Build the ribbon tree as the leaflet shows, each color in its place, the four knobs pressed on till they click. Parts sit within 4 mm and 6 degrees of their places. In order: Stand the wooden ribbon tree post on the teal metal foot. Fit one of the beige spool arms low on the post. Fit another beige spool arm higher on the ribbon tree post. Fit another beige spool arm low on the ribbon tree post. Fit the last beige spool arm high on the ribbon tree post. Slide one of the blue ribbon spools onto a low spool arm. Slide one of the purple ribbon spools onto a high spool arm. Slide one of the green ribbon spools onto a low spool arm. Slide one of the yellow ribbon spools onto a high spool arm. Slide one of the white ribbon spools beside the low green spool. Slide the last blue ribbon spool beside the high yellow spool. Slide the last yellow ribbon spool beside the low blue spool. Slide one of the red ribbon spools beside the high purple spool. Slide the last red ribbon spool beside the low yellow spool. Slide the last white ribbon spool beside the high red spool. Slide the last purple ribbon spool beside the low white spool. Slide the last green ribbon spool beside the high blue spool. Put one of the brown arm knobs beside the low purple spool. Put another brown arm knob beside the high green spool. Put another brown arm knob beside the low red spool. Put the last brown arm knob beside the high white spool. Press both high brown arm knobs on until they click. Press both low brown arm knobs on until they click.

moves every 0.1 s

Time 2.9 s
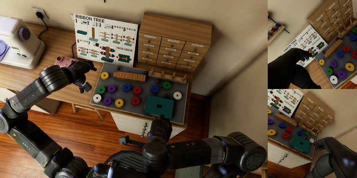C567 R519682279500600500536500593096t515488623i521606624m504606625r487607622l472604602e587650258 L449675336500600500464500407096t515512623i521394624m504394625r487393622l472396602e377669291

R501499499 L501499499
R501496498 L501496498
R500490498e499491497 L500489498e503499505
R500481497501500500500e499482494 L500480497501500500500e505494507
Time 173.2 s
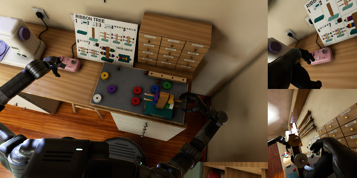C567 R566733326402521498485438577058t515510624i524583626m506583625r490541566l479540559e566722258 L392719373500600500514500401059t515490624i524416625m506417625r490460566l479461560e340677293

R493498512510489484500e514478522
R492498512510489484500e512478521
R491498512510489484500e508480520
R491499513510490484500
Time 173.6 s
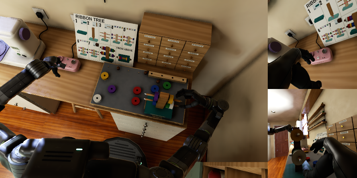C567 R564733330410542488460435565058t515510624i524583626m506583625r490541566l479540559e570714266 L392719373500600500514500401059t515490624i524416625m506417625r490460566l479461560e340677293

R490499513510490484500
R489499513510489484500
R488499512510489484500e502486514
R488500511510489484500e502488512
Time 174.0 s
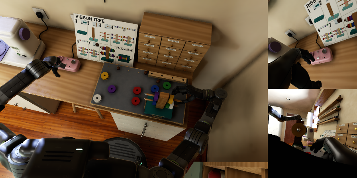C567 R560734335423562483439438549058t515510624i524583626m506583625r490541566l479540559e570709273 L392719373500600500514500401059t515490624i524416625m506417625r490460566l479461560e340677293

R487500511510489484500e502490510
R486501512510489484500e501491510
R486501512509489484500e500492509
R486501511509489484500e498494508
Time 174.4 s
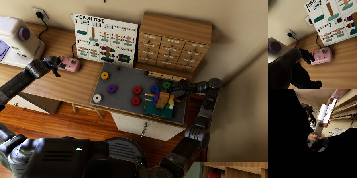C567 R556736340442579481420448531058t515510624i524583626m506583625r490541566l479540559e571705277 L392719373500600500514500401059t515490624i524416625m506417625r490460566l479461560e340678293

R485501511510489484500e496496508
R483502511510489484500
R483502512510489484500
R483503511509489484500
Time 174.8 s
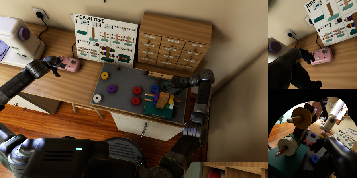C567 R550737344462591485408464513058t515510624i524583626m506583625r490541566l479540559e569703280 L392719373500600500514500401059t515490624i524416625m506417625r490460566l479461560e340677293

R482504511509489484500
R481504511509489484500
R481504511509489485500
R480505512509489485500
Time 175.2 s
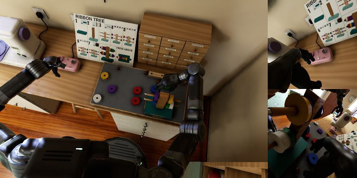C567 R544740349485598492401484495058t515510624i524583626m506583625r490541566l479540559e566703283 L392719373500600500514500401059t515490624i524416625m506417625r490460566l479461560e340677293

R477507513508490487500
R476509514506492489500
R477510513504495494500
R481510511
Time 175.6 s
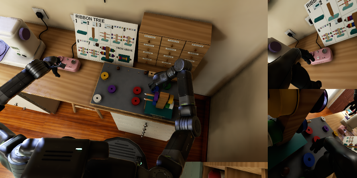C567 R536743355500600499401500483058t515510624i524583626m506583625r490541566l479540559e561703288 L392719373500600500514500401059t515490624i524416625m506417625r490460566l479461560e340677293

R488507506
hold
hold
R501499499500500500500
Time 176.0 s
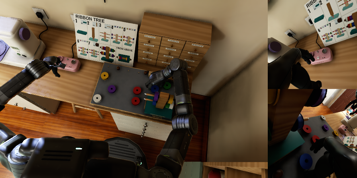C567 R532745357500600500401500483058t515510624i524583626m506583625r490541566l479540559e558703289 L392719373500600500514500401059t515490624i524416625m506417625r490460566l479461560e339677293

hold
hold
R500507499
R501516499
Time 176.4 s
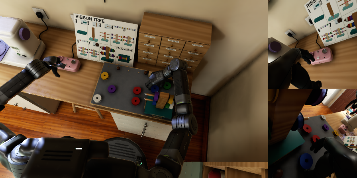C567 R533747357500600500401500483058t515510624i524583626m506583625r490541566l479540559e558703290 L392719373500600500514500401059t515490624i524416625m506417625r490460566l479461560e339677293

R501521498
R499522497
R496519496
R501499501500500500500
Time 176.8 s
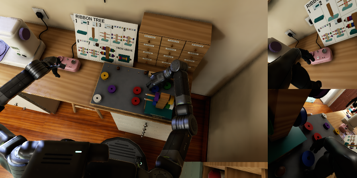C567 R534748358501600502401501484058t515510624i524583626m506583625r490541566l479540559e558703290 L392719373500600500514500401059t515490624i524416625m506417625r490460566l479461560e340677293

hold
R500500501
hold
hold
R501496499500500500500
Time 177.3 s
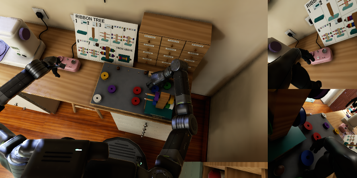C567 R534748358501600502401501484058t515510624i524583626m506583625r490541566l479540559e558703290 L392719373500600500514500401059t515490624i524416625m506417625r490460566l479461560e339677293

R502493500
R502490500
R501491499
hold
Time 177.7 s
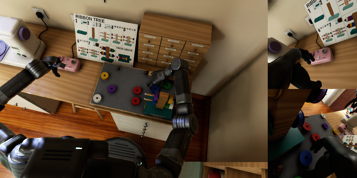C567 R534745359501600502401501484058t515510624i524583626m506583625r490541566l479540559e559702290 L392719373500600500514500401059t515490624i524416625m506417625r490460566l479461560e339677293

R501498498
hold
hold
R500499499e503497500
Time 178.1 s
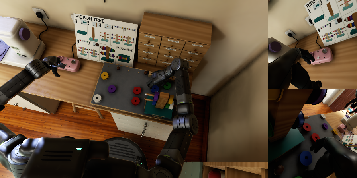C567 R534745358501600502401501484058t515510624i524583626m506583625r490541566l479540559e559702290 L392719373500600500514500401059t515490624i524416625m506417625r490460566l479461560e339677293

Re509491499
Re514486499
Re515483500
Re514483501
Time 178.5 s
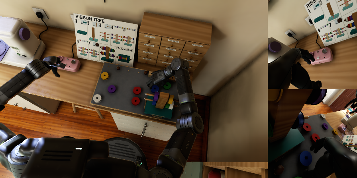C567 R534745358501600502401502484058t515510624i524583626m506583625r490541566l479540559e563698289 L392719373500600500514500401059t515490624i524416625m506417625r490460566l479461560e339677293

Re513482501
Re511481501
Re510481502
Re509480503
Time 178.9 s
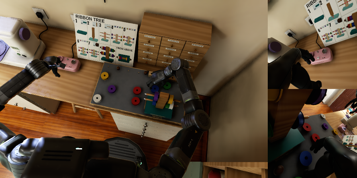C567 R534745358501600502401501484058t515510624i524583626m506583625r490541566l479540559e568691290 L392719373500600500514500401059t515490624i524416625m506417625r490460566l479461560e339677293

Re508480503
Re506480503
Re504482503
hold
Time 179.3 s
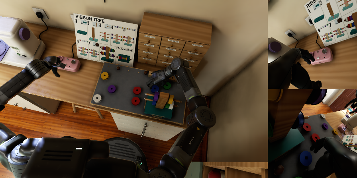C567 R534745358501600502401501484058t515510624i524583626m506583625r490541566l479540559e570683291 L392719373500600500514500401059t515490624i524416625m506417625r490460566l479461560e339677293

hold
hold
R499501497
R497503496499500501500
R496505495
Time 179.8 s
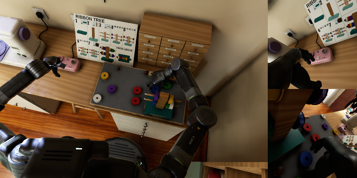C567 R534746358501600501401501484058t515510624i524583626m506583625r490541566l479540559e570683291 L392719373500600500514500401059t515490624i524416625m506417625r490460566l479461560e339677293

R496506496499499501500
R497510497
R499513499
R500514499
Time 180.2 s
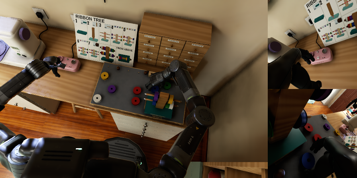C567 R532750357500600500401500483058t515510624i524583626m506583625r490541566l479540559e569685291 L392719373500600500514500401059t515490624i524416625m506417625r490460566l479461560e339677293

R501513499
hold
R501503499
hold
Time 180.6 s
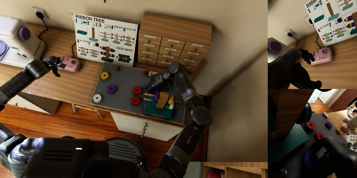C567 R533753357500600500401500483058t515510624i524583626m506583625r490541566l479540559e568687291 L392719373500600500514500401059t515490624i524416625m506417625r490460566l479461560e339677293

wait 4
R500498498
hold
hold
hold
Rt500503500i500498500m500497500
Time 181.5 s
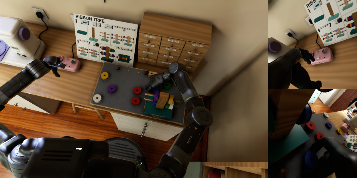C567 R533753357500600500401500483058t515510624i524583626m506583625r490541566l479540559e568687291 L392719373500600500514500401059t515490624i524416625m506417625r490460566l479461560e339677293

Rt500505500i500495500m500495500
Rm500495500
Rt500504500i500495500m500495500
Rt500504500i500495500m500495500
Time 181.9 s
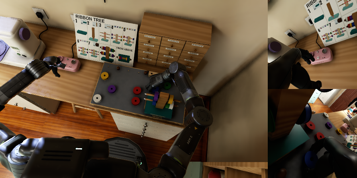C567 R533753357500600500401500483047t515515625i524578626m506577625r490541566l479540559e568687291 L392719373500600500514500401059t515490624i524416625m506417625r490460566l479461560e339677293

Rt500504500i500494500m500495500
Rt500499500i500494500m500501500
Rt500506499i500497499m500498499
Rt501518497i499493498m500493498r500500498l500500498
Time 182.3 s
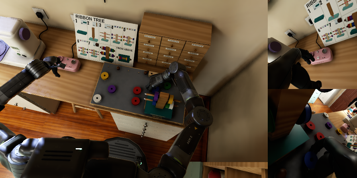C567 R533753357500600500401500483045t515515624i524575626m506575625r490541566l479540559e568687291 L392719373500600500514500401059t515490624i524416625m506417625r490460566l479461560e339677293

Rt502529493i498489497m500487496r500500497
R501497499t503529493i498486497m499487496l501500497
R501488499t503529493i498484497m499485496r500500497
R501476499499500501500r500500497l501501498e506488500
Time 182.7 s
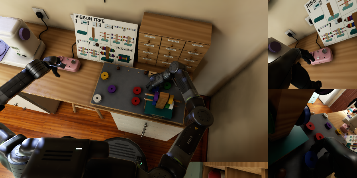C567 R533751357500600500401500483042t515518624i523574625m506574625r490541562l479540556e569686291 L392719373500600500514500401059t515490624i524416625m506417625r490460566l479461560e339677293

R501464499499501505500m500486496l501501498e509485499
R503457498498502510500t502529492i499485497r500500497l500500498e510486497
R504448497497503515500l500500498e510488495
R506442496496503519500e510488494
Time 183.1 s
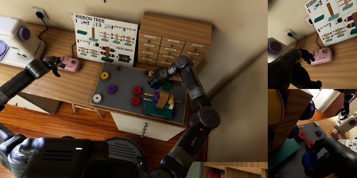C567 R533733356486599498402486486041t515518624i524574625m506574625r490540559l479540554e573681290 L392719373500600500514500401059t515490624i524416625m506417625r490460566l479461560e339677293

R507440494496503521500r500501498l500501498
R508442492495503521500
R507445491495503521500
R508450491494503521500r499501499l500501499
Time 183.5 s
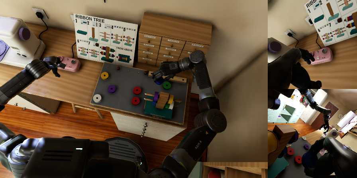C567 R535711353459591493409459491041t515518624i524574625m506574625r490541557l479541552e577678287 L392719373500600500514500401059t515490624i524416625m506417625r490460566l479461560e339677293

R508454490494503522500e507498493
R509457489494503522500
R510459488494503521500r500501499l500500499
R510461487493503521500e505511490
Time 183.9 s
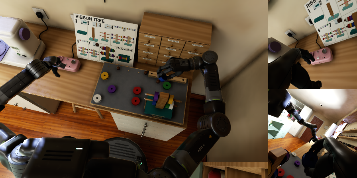C567 R537694350435575489424435499041t515518624i524574625m506574625r490542556l478542551e580678284 L392719373500600500514500401059t515490624i524416625m506417625r490460566l479461560e339678293

R510465487492503521500e502518490
R510468487492503521500e501523489
R511471486492503521500e501524487
R512473485492503521500e501526485
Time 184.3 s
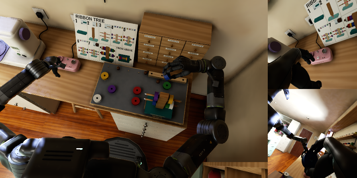C567 R540682345417554486445417509041t515518624i524574625m506574625r490543556l478542551e581685279 L392719373500600500514500401059t515490624i524416625m506417625r490460566l479461560e339678293

R513477484492503521500e499528484 L500498499
R513480484491503520500e498530482
R514483484491503520500e496531481
R514487483490503520500e494533479
